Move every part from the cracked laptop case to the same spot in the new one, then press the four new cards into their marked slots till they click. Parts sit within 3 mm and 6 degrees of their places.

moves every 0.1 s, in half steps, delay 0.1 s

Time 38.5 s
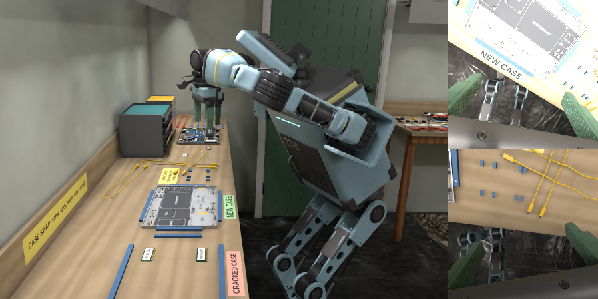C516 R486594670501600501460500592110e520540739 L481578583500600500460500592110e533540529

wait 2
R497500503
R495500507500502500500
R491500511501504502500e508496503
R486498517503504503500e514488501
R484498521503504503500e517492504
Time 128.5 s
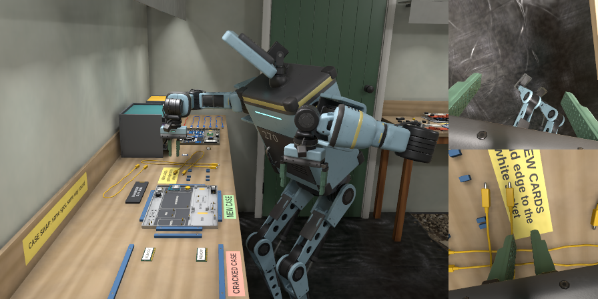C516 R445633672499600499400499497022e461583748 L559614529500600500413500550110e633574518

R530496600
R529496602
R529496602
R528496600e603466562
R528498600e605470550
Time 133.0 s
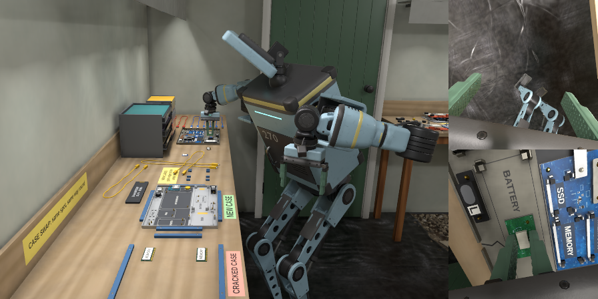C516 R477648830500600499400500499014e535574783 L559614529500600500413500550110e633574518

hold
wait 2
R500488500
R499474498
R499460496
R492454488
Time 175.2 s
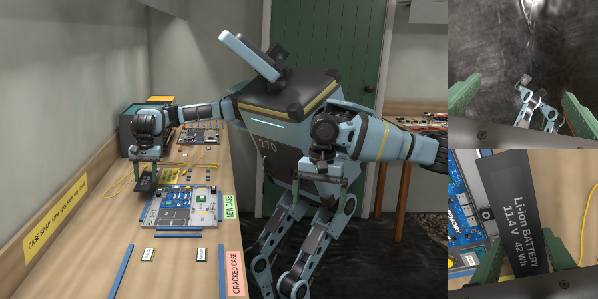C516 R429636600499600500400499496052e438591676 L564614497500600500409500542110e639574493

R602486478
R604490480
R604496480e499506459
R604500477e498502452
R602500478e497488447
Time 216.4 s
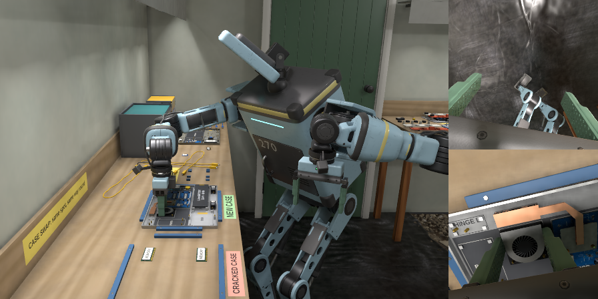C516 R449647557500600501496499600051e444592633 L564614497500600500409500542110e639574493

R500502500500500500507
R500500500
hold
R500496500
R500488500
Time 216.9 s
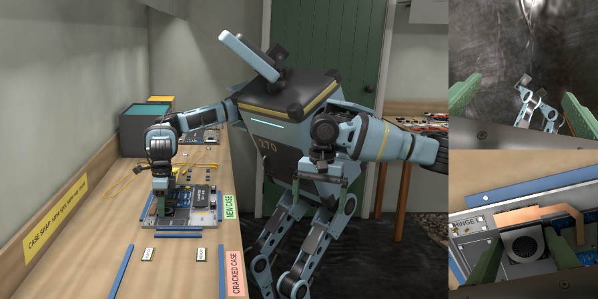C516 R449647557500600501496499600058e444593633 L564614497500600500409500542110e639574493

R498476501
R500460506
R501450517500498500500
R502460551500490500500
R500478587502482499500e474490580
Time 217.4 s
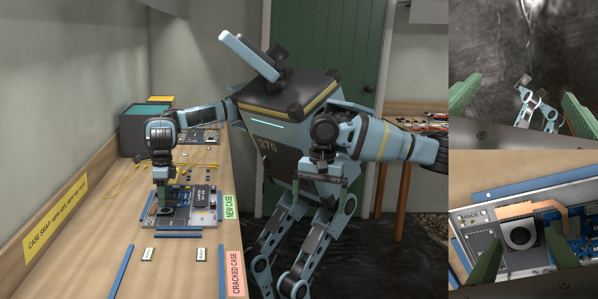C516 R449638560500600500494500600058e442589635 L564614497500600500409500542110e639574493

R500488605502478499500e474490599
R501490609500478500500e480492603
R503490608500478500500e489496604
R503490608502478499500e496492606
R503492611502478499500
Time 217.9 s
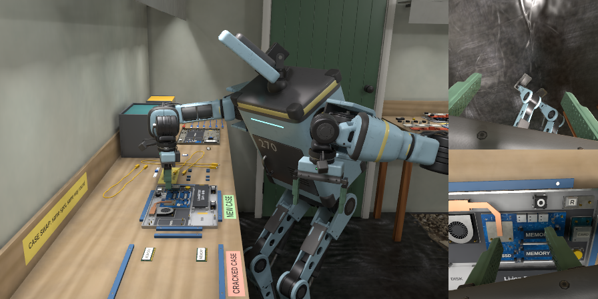C516 R449634588500600500474500597058e437587661 L564614497500600500409500542110e639574493

R501492609502478499500
R503492608502478499500
R503494608500478500500
R501494609500478500500
R500494608502478499500
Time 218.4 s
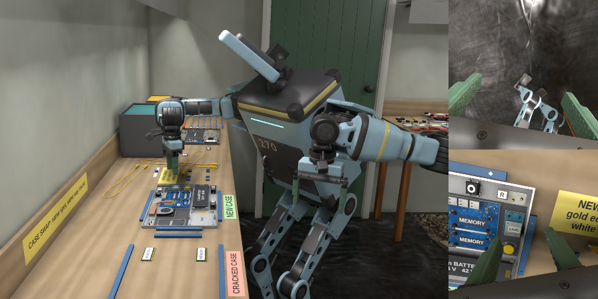C516 R450632618500600500455500589058e441584691 L564614497500600500409500542110e639574493

R501494609502478499500
R501496607500478500500
R501496607501478502500
R503496608503478500500
R501496609502478499500
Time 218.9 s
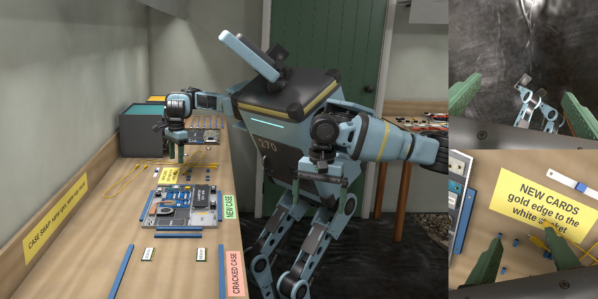C516 R450631648500600500437500578058e458578722 L564614497500600500409500542110e639574493

R500498608500478500500e607468577
R501498609501478502500e612478567
R503498608500478500500e614478553
R501500609500478500500e614476542
R501500609503478500500e604478530
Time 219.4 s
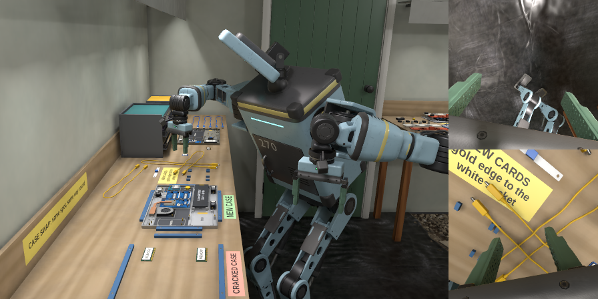C516 R451630678500600500422500563058e488569742 L564614497500600500409500542110e639574493

R501500609503478500500e596482520
R500502608500478500500e587488513
R501504609500478500500e580492508
R503502608501478502500e571492503
R504502610503478500500e561496501
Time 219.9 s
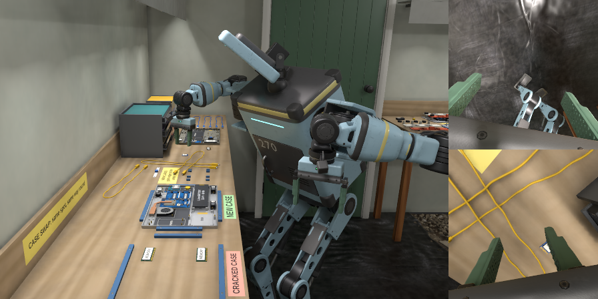C516 R451631707500600499411500546058e514565747 L564614497500600500409500542110e639574493

R503504608502476499500e547500499
R500506608502476499500e537506500
R500506608501478502500
R501506609501478502500
R503506608502478499500
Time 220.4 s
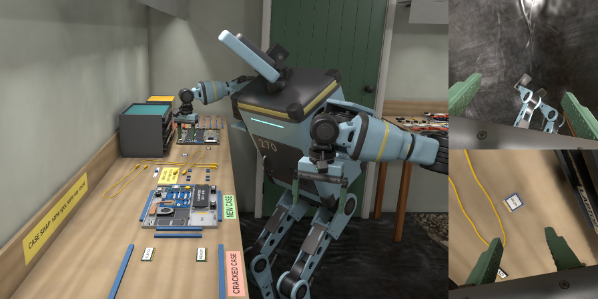C516 R451632737500600499404500526058e527566747 L563614497500600500409500542110e639574493

R503506608502478499500e498510501
R503508605500478500500e494516502
R501510607501478502500e488514502
R502510601503478500500e481516503
R501516578502482499500e479514503
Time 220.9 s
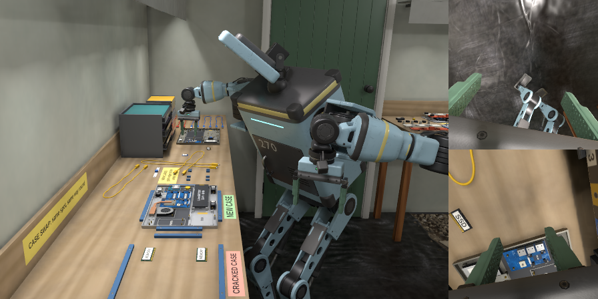C516 R452634767500600499400500506058e526568748 L564614497500600500409500542110e639574493

R500524555500488500500
R499526530501494502500
R498522510
R498512501
R498502501502500499500
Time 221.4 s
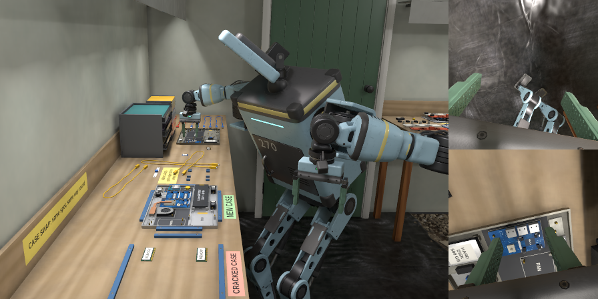C516 R452640777500600499400500498058e522572748 L564614497500600500409500542110e639574493

R500500500
hold
R500502500
R500512500
R502524499
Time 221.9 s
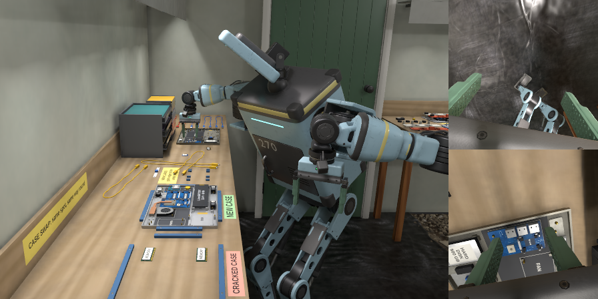C516 R452640777500600500400500498058e522572748 L564614497500600500409500542110e639574493

R502526499
R500522500
R500518500
R500514500
R500508500
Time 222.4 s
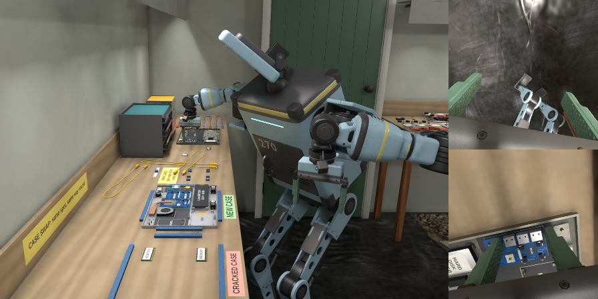C516 R452647777500600499400500498058e521574748 L564614497500600500409500542110e639574493

hold
hold
R500500500500500500488
hold
hold
hold
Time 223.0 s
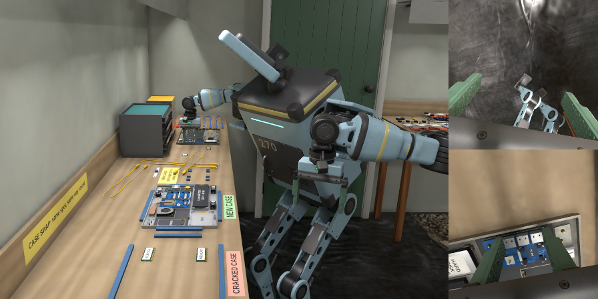C516 R452647777500600500400500498050e521575748 L564614497500600500409500542110e639574493

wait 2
R500488500
R500474500
R500460494
R499452483
R497462447
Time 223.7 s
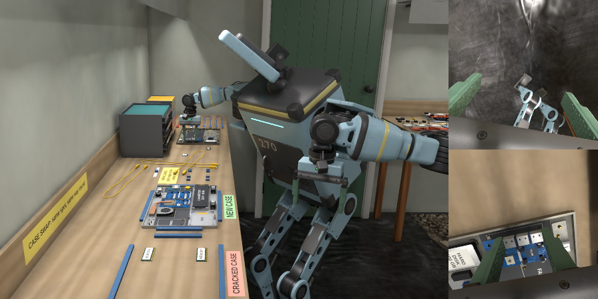C516 R452642777500600500400500498050e522572748 L564614497500600500409500542110e639574493

R494478413e521488497
R493486396e519490497
R493488393e512492498
R493492393
R493492393
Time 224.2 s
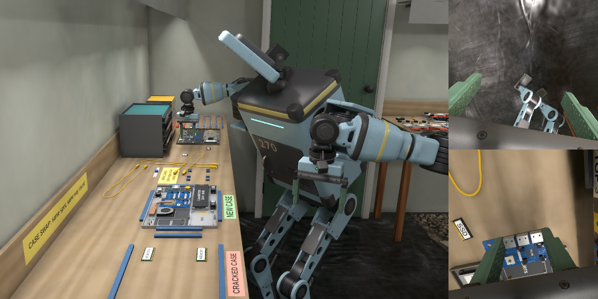C516 R451635755500600500400500498050e527568747 L564614497500600500409500542110e639574493

R494492392
R494492392e480498501
R494492395e473504502
R494492395498498501500e464502501
R496494393e456502501
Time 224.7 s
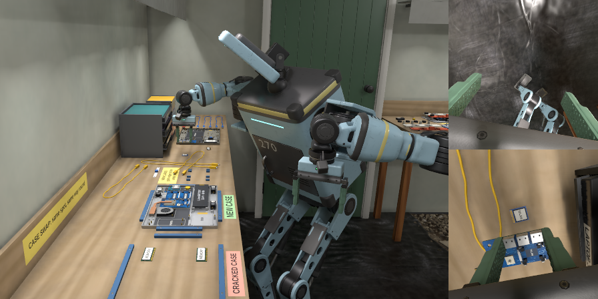C516 R449633725500600500400500498050e522567748 L564614497500600500409500542110e639574493

R496496393e448504500
R497496392e432508495
R499494393
R497494392
R499496391
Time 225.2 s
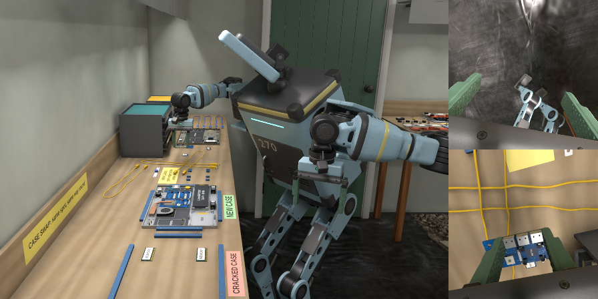C516 R449631696500600500400500497050e506568747 L564614497500600500409500542110e639574493

R499498393499500498500
R499498393e395522460
R500498392e394528453
R500498392
R500498392
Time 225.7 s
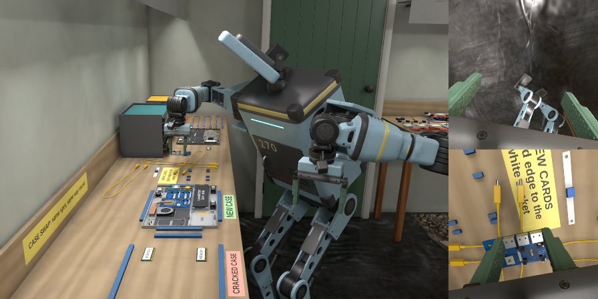C516 R449631666500600500400500497050e478572737 L564614497500600500409500542110e639574493

R500500392
R501500394
R503500392
R504500391e426518398
R503500392e436510391
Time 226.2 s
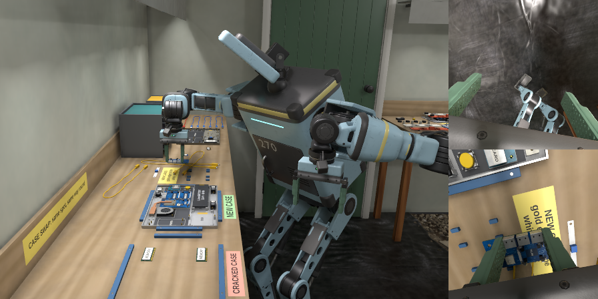C516 R449630637500600501400500497050e452579714 L564614497500600500409500542110e639574493

R503502392
R504502394
R505502395
R504504394
R506504393
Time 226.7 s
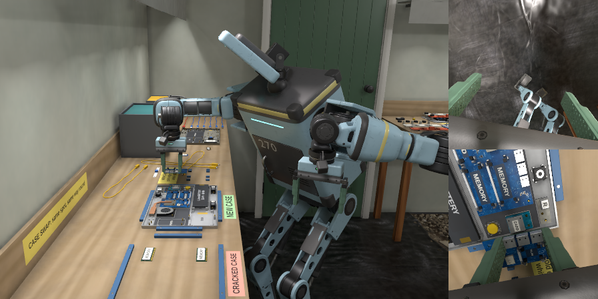C516 R450631608500600501400500497050e438583683 L563614497500600500409500542110e639574493

R506504393e493502393
R507506394e500498398
R505506395
R505506395
R507506394
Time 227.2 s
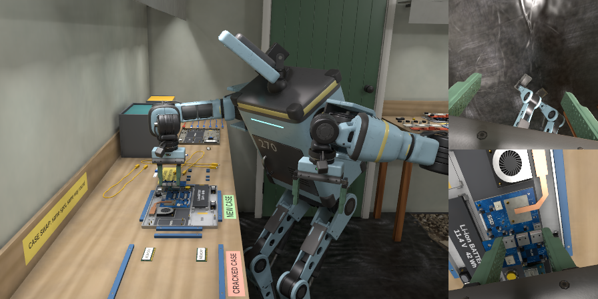C516 R452632578500600501400500497050e437584653 L564614497500600500409500542110e639574493

R509506393500498500500
R507506394
R505508395
R506510403e548492412
R506518421e546496427
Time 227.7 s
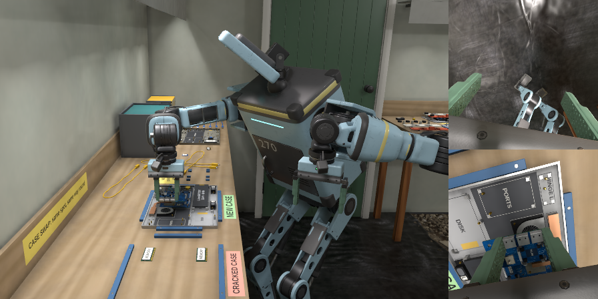C516 R454634549500600502400500497050e446585625 L564614497500600500409500542110e639574493

R503524442e538504449
R500526469
R499522490
R499512498
hold
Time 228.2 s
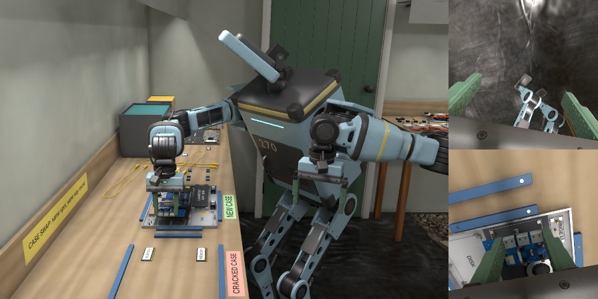C516 R455640536500600501400500497050e455585612 L564614497500600500409500542110e639574493

hold
R498510501
R497520500
R499522498499500498500
R502516499
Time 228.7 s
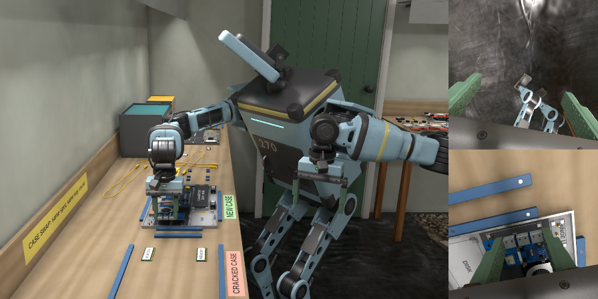C516 R455643535500600501400500496050e455587612 L564614497500600500409500542110e639574493

R500514500
R498514501
R500514500
R500510500
R500506500
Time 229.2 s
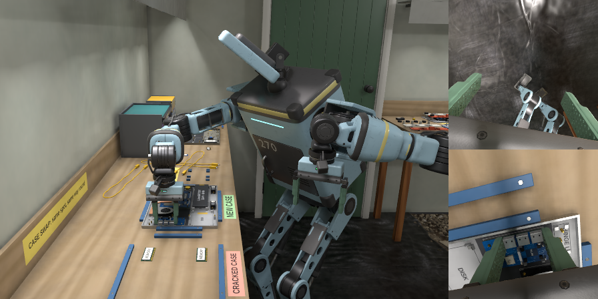C516 R455647535501600500400501496050e456589612 L564614497500600500409500542110e639574493

hold
hold
R500502500500502500510
R500502500500502500508
hold
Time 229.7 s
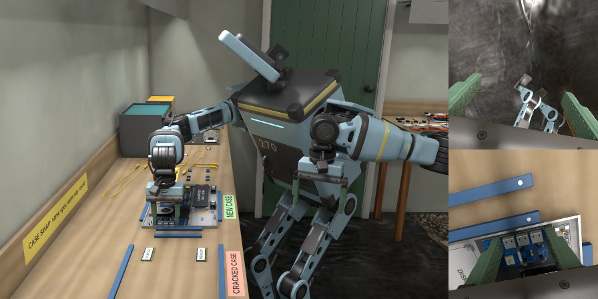C516 R455647535500600501400500497059e456589612 L564614497500600500409500542110e639574493

hold
R500494500
R500482500
R500468503
R498454507
R494454526500506500500
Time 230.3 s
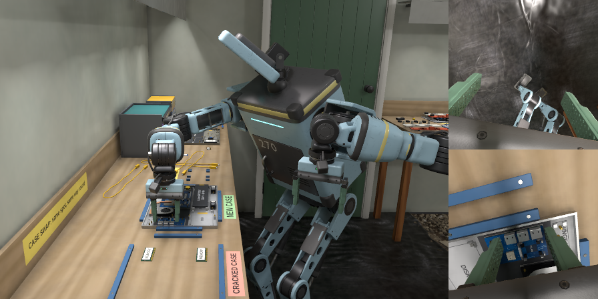C516 R455644536500600501400500497058e455588612 L564614497500600500409500542110e639574493

R487466559500520500500e457484558
R479478583500532500466e446490585
R478484598500536500500
R476486602500538500500
R476488602500538497500
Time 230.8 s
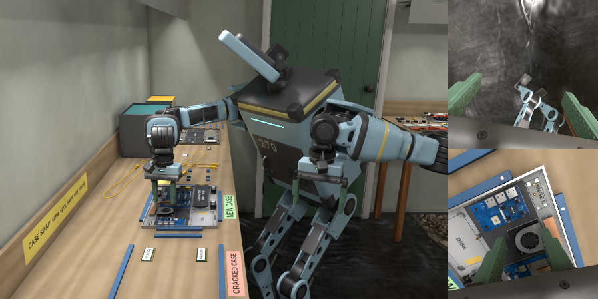C516 R451635552499600500402500518040e444585629 L563614497500600500409500542110e639574493

R476488605500538497500
R478492603502536499500e478498600
R478494603502536499500e485496600
R476494602502536499500e492498602
R476496602502536499500e498494602
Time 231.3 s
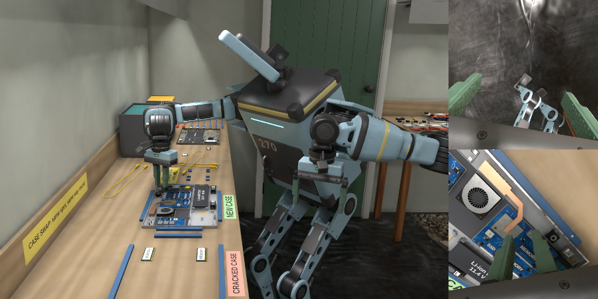C516 R445632581500600500414500551024e437585657 L564614497500600500409500542110e639574493

R476498602500538500500
R476500605500538500500
R476500602502536499500
R476502602502536499500
R476506602500536500500
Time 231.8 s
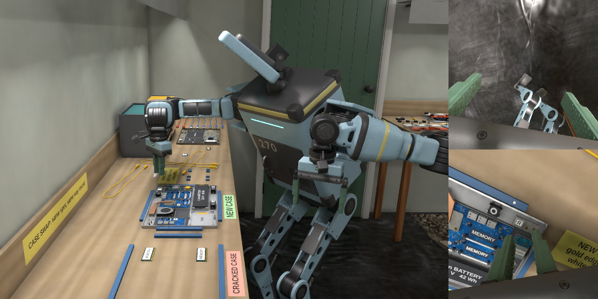C516 R438631609500600500437500578024e439584686 L564614497500600500409500542110e639574493

R476506602501536502500
R476508602503536500500
R475510603502538499500
R476512605500536500500
R478514600500536500500
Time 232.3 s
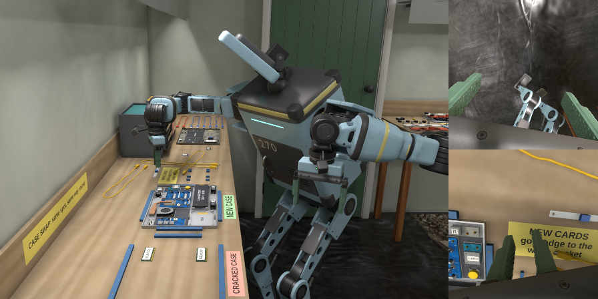C516 R431633637500600500468500595024e450581711 L564614497500600500409500542110e639574493

R478514595500534500500
R481518579500530500500
R487524553500520500500
R493526529501510502500
R498524513
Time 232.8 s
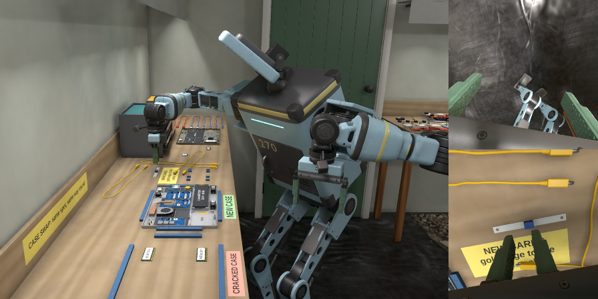C516 R426638659500600500496500600024e464577727 L564614497500600500409500542110e639574493

R498518504
hold
hold
hold
R502512499502500499500
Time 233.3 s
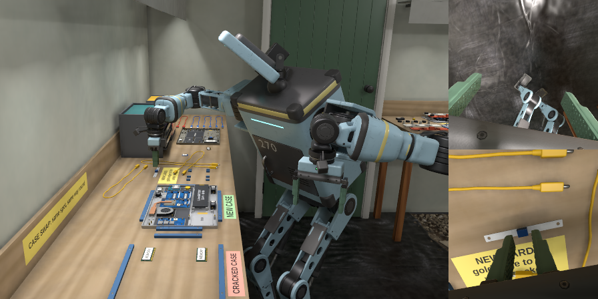C516 R426642661499600500497500600024e464577727 L564614497500600500409500542110e639574493

R503522497
R502526499
R502522499
R502518499
R500514500
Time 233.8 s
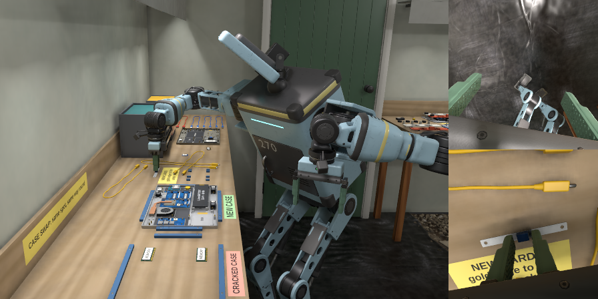C516 R426647661500600501497499600024e463578727 L564614497500600500409500542110e639574493

hold
R500504500
R500502500500500500487
R500500500
hold
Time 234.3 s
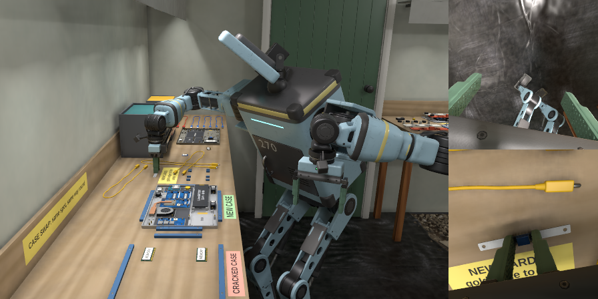C516 R426649661500600501497499600023e463578726 L564614497500600500409500542110e639574493

hold
hold
hold
R500488500
R500474500
R500458497
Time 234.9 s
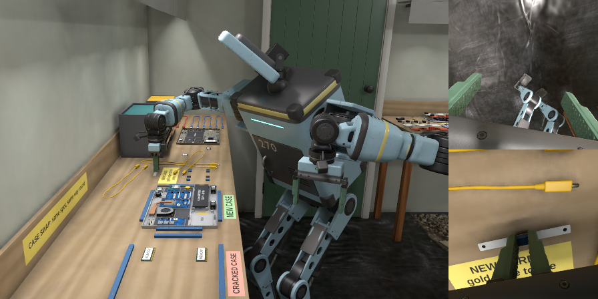C516 R426647661500600501497499600015e463578726 L563614497500600500409500542110e639574493

R502448490
R513452460
R526464425
R531474407e446514443
R532480402e444510435
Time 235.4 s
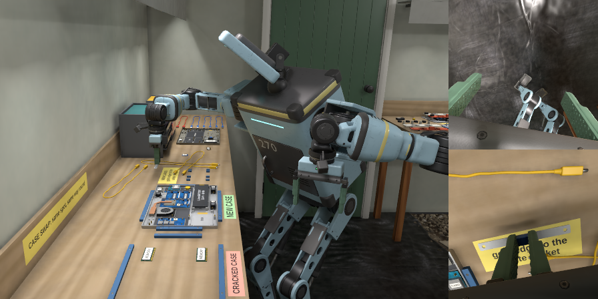C516 R430635650500600501497499600015e459579723 L564614497500600500409500542110e639574493

R533484401e445514426
R535488399e447516419
R535490399499500498500e450512411
R533490401
R532492399
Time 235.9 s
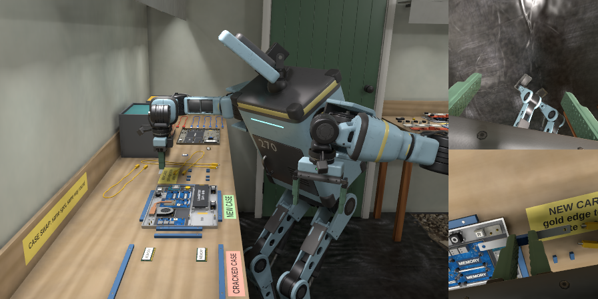C516 R439632622500600501497499600015e444582701 L564614497500600500409500542110e639574493

R532494399
R534498398
R535500399e484504395
R535502399e491502394
R533504401e498502396
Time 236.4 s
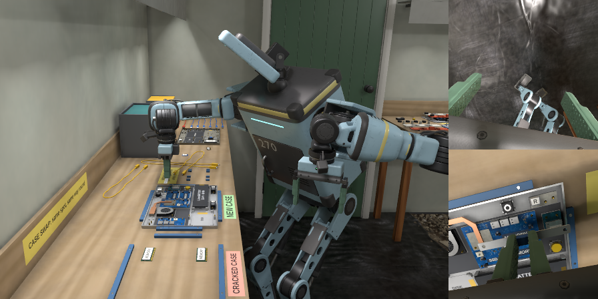C516 R449630594500600501497499600015e437585672 L563614497500600500409500542110e639574493

R533506401
R533506401
R533510403
R531514407
R524520424
